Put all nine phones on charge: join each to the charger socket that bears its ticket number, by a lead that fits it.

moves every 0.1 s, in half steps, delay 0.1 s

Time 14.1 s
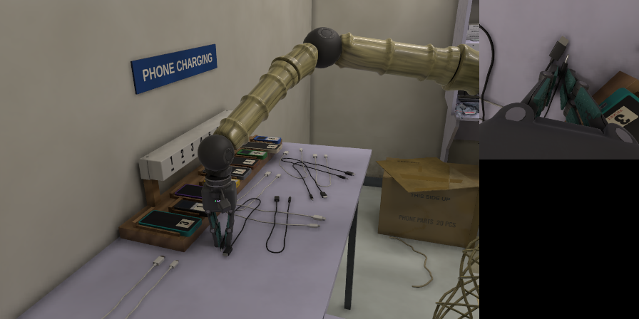C521 R483632461500600500400500508016e560526540

hold
hold
hold
hold
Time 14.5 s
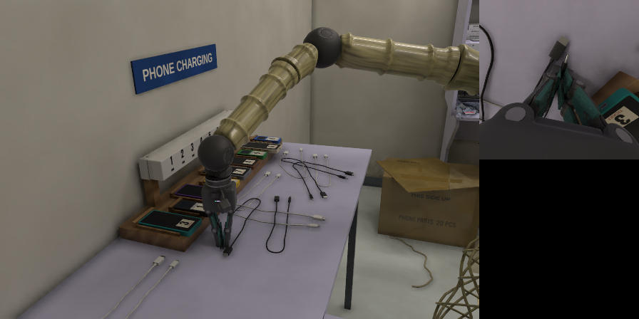C521 R483632461500600500400500508007e560526540

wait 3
R502482499
R502460499500506500500
R503444503500528500500
R508444506500552500500e513456509
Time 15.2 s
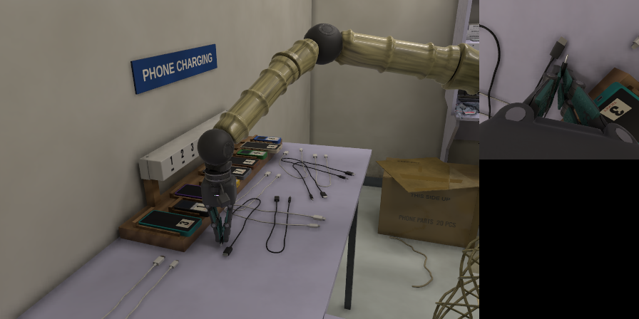C521 R483625461500600500401500517007e561521540

R513452509500566500500e514456511
R516462512500572500500e513456509
R519472515502574499500e514456506
R522478517501574498500
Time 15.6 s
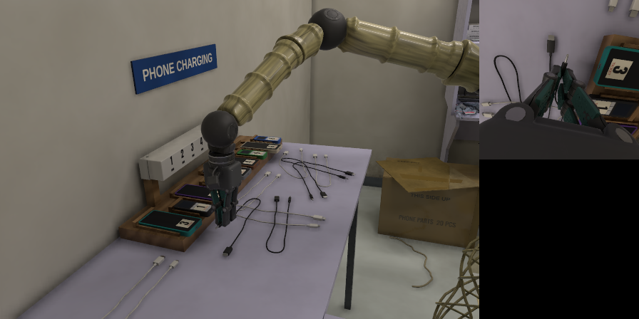C521 R487617464499600500423499564007e564511543

R524484518499574498500
R525488520500574500500e517458508
R525492522500574500500e517462508
R523494522500574500500e518462503
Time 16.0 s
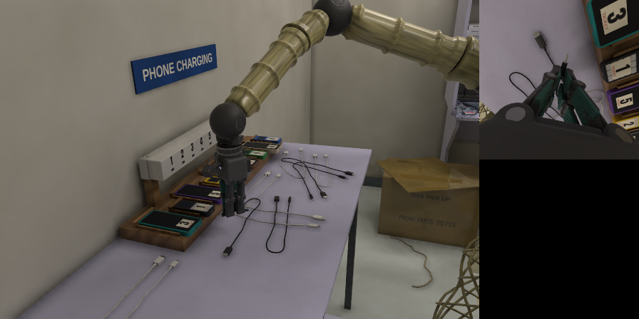C521 R492614468499600500469500595007e568502544

R519500528499574498500e515466502
R512506532501574498500e512472498
R495518533500570500500e504488493
R479530529500562500500e497504488
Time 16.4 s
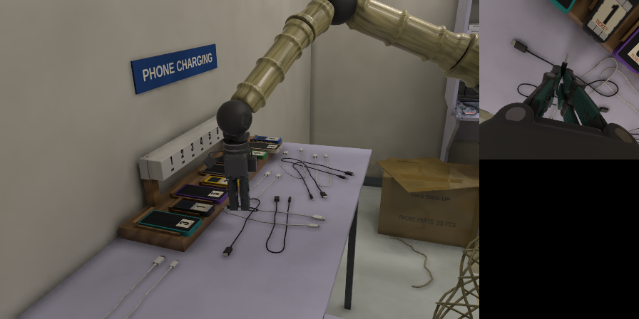C521 R494616475500600500523500597007e570496544

R471530521500538500500e488520489
R473524514
R483514507
hold
